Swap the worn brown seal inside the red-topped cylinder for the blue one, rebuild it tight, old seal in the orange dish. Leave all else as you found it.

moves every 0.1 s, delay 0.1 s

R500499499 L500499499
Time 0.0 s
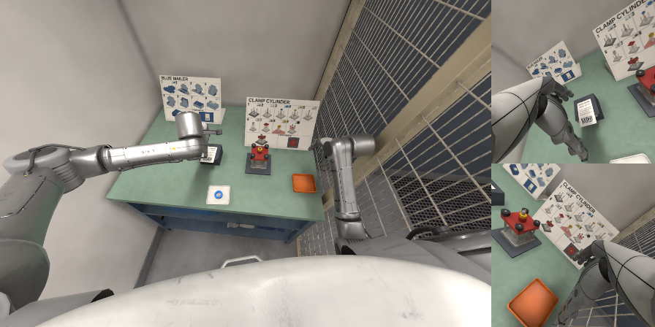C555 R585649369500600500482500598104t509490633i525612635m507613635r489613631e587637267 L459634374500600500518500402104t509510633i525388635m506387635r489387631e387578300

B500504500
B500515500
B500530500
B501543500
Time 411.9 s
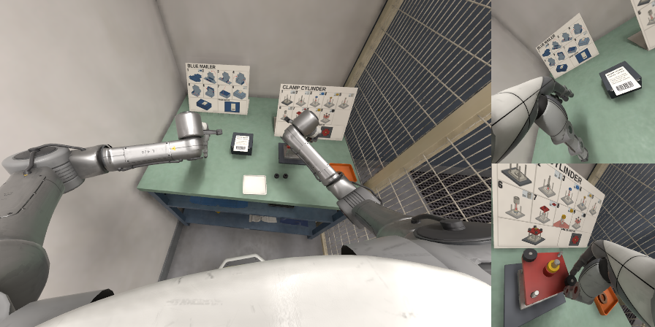C555 R576651394500600500571500570013t515529634i517570635m507548574r489544566e596622297 L459634373500600500518500402104t509510633i525388635m506387635r489387631e388578300

R500499499500449501500t500501500i499502500m499499506r500500505
R499498499500449501500t501505500i500498500
R499498498500450501500
R500498498501457502500t500499500m500501501
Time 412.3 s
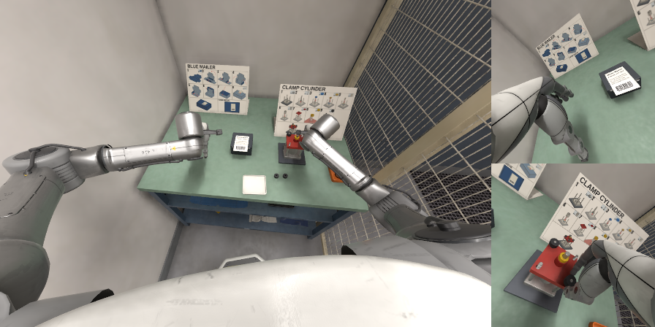C555 R576652394502600499507501600013t515530634i517571635m507546579r489543570e616614291 L459634374500600500517500402104t509510633i525388635m506387635r489387631e387578300

R501497499501468503500t500501500i499501500
R500497500501488502500t500508498i500494498m500500499r500500499e511486505
R499497499500509501500t501515496i501488496m500500496r500500497
R499498499500528501500t502518495i503485496r500500497
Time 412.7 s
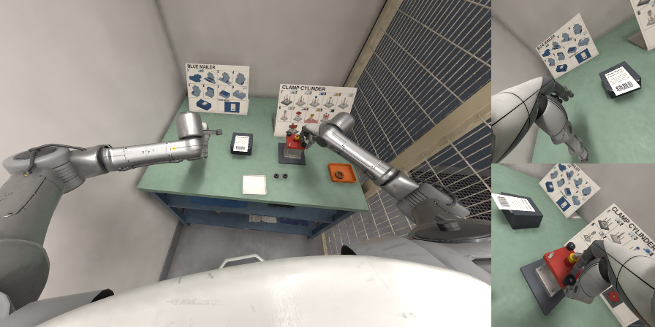C555 R576651394501600500464500593011t515531634i516569635m507547580r489544571e626603292 L458634374500600500518500402104t509510633i525388635m506387635r489387631e387578300

R499498499500542500500t501517495m500500497r500500497
R498498499501549500500t501517495m500500497r500500497
R498498500501551499500t501517495m500500497r500500497
R498498500500551499500t502517495m500500497r500500497
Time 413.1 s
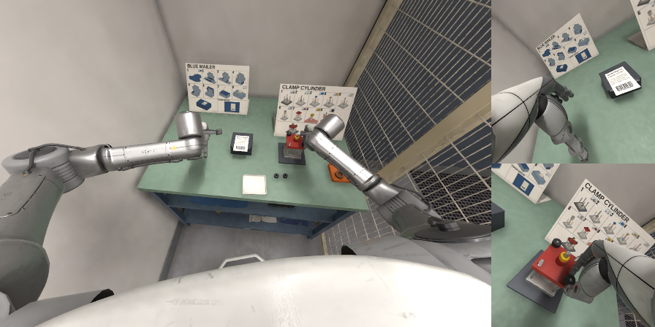C555 R576651394499600500516501599009t516532634i518568635m507547575r489544567e615614291 L458633374500600500518500402104t509510633i525388635m506387635r489387631e387578300

R499498500500551499500t501515496i500488496m500500498
R499499500500543498500t501507498i500494498m500500499r500501500e453507525
R500499499499533498500t500501500i500501500m500500502r500500502
R500499498499521498500t500499500m500500502
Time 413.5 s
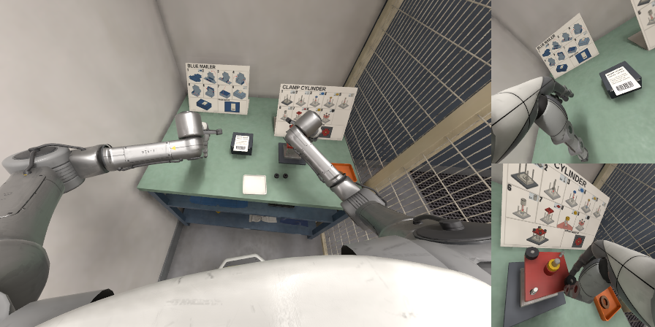C555 R576651394498600500576501566010t515531634i518568635m507547572r489544564e595622298 L459634374500600500518500402104t509510633i525388635m506387635r489387631e388578300

Ri500501500
Ri500501500
Rt500498500i500502500
R500498499500500500500
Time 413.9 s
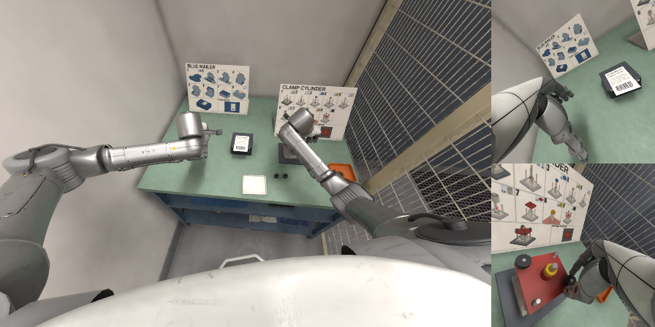C555 R576651394500600500586500551013t515530634i518571635m507547574r489544566e589622301 L459634374500600500518500402104t509510633i525388635m506387635r489387631e387578300

R500493499
R500487500t500499500i499501500m500500502r500500502
R499484501t500499500i499501500m500500504r500500504
R497485502i499502500m500500505r500500504
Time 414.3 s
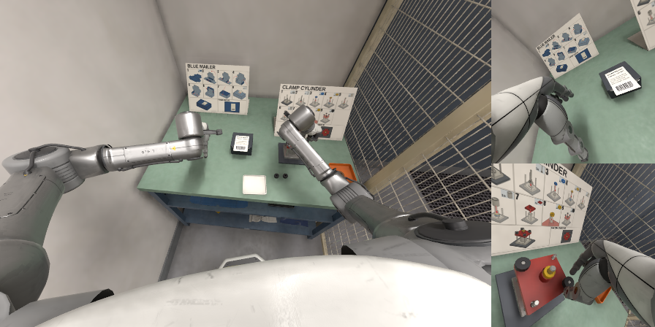C555 R576648394500600500586500551015t515528634i518572635m507547575r489544567e589622302 L459634374500600500518500402104t509510633i525388635m506387635r489387631e387578300

R491485509i499501500m500500502r500500503
R484484518i499501500m500500502
R477485527e480482530
R471487533e475478534
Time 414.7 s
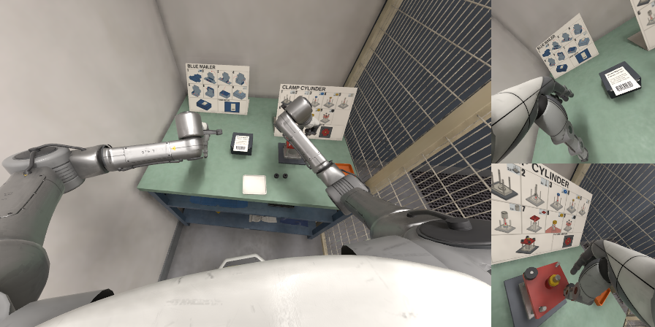C555 R571642400500600500586500550016t515528634i517574635m507547579r489544571e585619308 L459634374500600500518500402104t509510633i525388635m506387635r489387631e387578300

R473493530
R478499524
R486505515
R493509507
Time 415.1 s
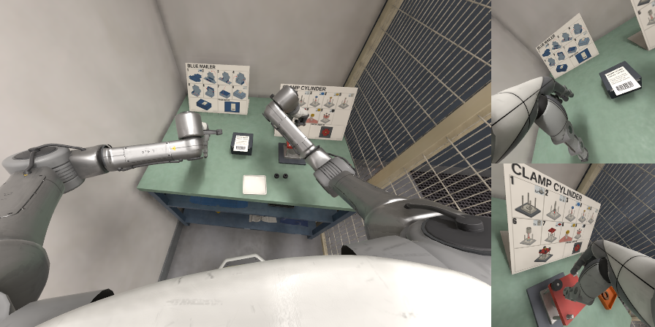C555 R561640411500600499586500550017t515528634i517574635m507547580r489544571e576611319 L459634373500600500518500402104t509510633i525388635m506387635r489387631e388578299

R497508501
R500503499
hold
hold
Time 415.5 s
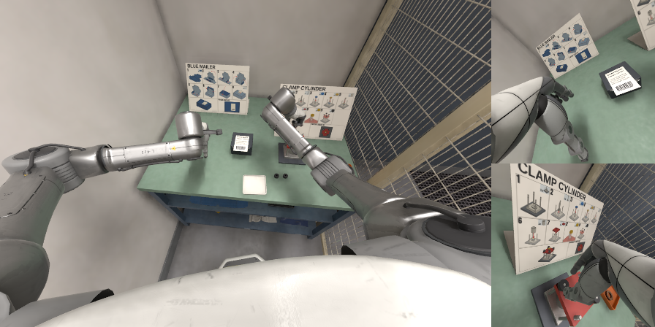C555 R560643413500600500586500551017t515528634i517574635m507547580r489544571e573610320 L459633373500600500518500402104t509510633i525388635m506387635r489387631e388578300

R500499499
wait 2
R500507498
R500514498t500502500
R500518498t501505500i500496500
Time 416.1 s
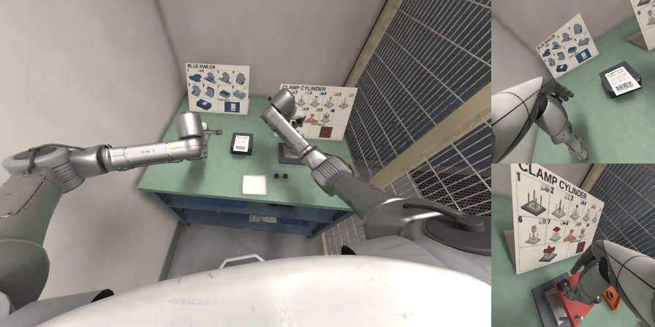C555 R560645413500600499586500551017t515528634i517574635m507547580r489544571e573611320 L459633373500600500518500402104t509510633i525388635m506387635r489387631e388578300

R500516498t501505500
R500510498t501505500i500496500
R500503499501498500500t500499500i500496500
R500500499500491500500t500504499i500497499
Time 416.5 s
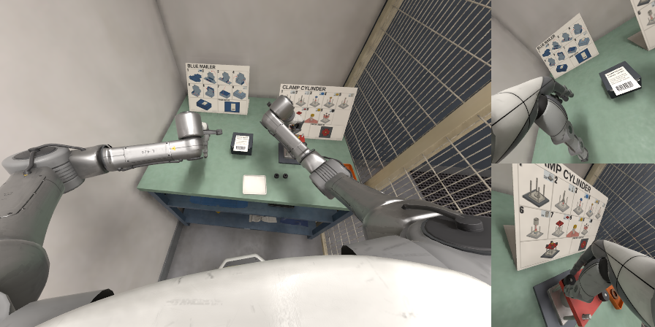C555 R560651413500600500586500551011t515532635i517571635m507547580r489544571e572612318 L459633373500600500518500402104t509510633i525388635m506387635r489387631e388578300

R500499499500481500500t501514496i501488496m500500498r500500498
R500499499500468500500t502523493i503480493m500500496r500500497e533503488
R500499498500459501500t502519494i503483495r500500497
R501498498500455501500t501520493i503481494m500500497r500500497
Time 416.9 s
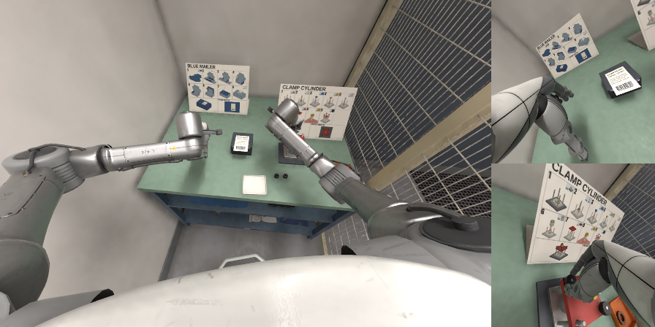C555 R560651413501600499564500577008t516534634i516569635m507547577r489544569e580614315 L459634373500600500518500402104t509510633i525388635m506387635r489387631e388578300

R501499499500455501500t501516495i502484495m500500498
R501499499501463501500t500505499i501494499m500500501r500500501e536489493
R500498499501473501500t500499500i500501500
R500499499500485501500
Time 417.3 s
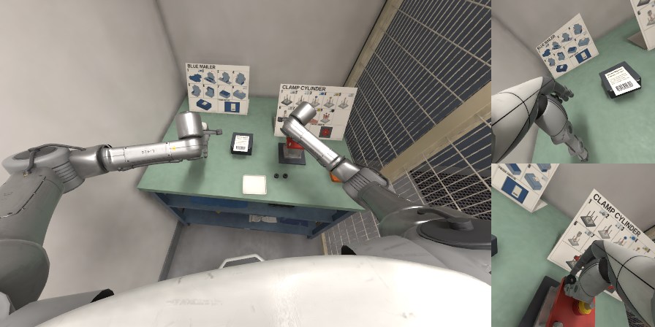C555 R560651413501600500512500599009t516533634i516570635m507547576r489544567e597612310 L459633374500600500518500402104t509510633i525388635m506387635r489387631e387578300

Rt500499500i500501500
R500498499500499501500
Rt500498500i500502500
R500497499
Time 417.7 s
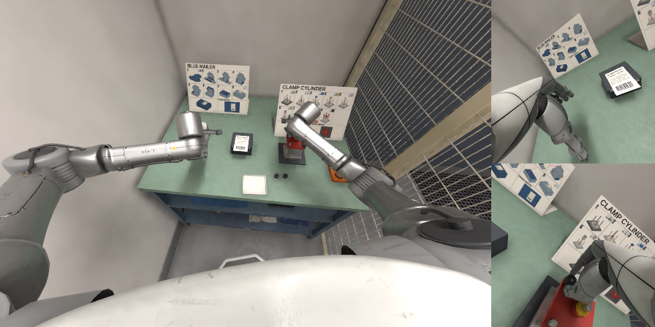C555 R560651413500600500503500600012t515531634i516571635m507547577r489544568e601610309 L459633374500600500518500402104t509510633i525388635m506387635r489387631e387578300

R500490499
R500482498500499500500t500498500m500500502r500500502
R502474496500497500500
R505470492500494500500i500501500m500500502r500500502
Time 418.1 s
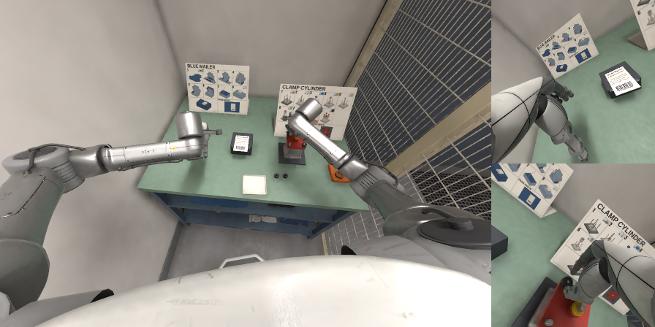C555 R560646413500600500502500600015t515529634i516573635m507547578r489544569e602609310 L459633374500600500518500402104t509510633i525388635m506387635r489387631e387578300

R510473485500491500500t500499500m500500502
R516479479500488500500r500500501
R522488472499485500500
R526496468499484500500
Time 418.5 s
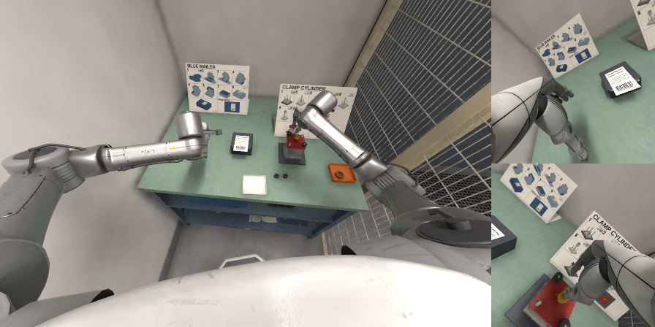C555 R565636406500600501487499599017t515528634i517574635m507547580r489544571e611605307 L459633373500600500518500402104t509510633i525388635m506387635r489387631e387578300

R525506469499485501500
R521513473499487501500
R513516482500492500500
R506515490500496500500
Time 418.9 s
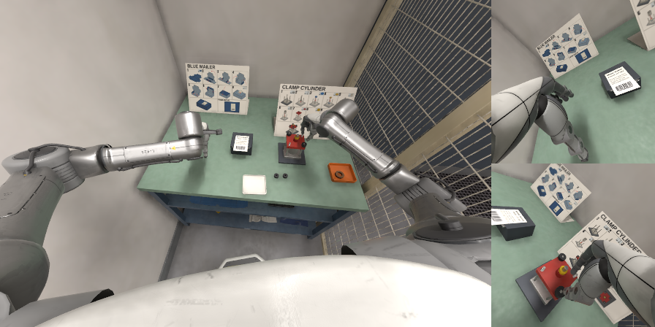C555 R575639395500600500468500595017t515528634i517574635m507547580r489544571e625602296 L458633374500600500518500402104t509510633i525388635m506387635r489387631e387578300

R502509496
hold
hold
R499498498500499500500
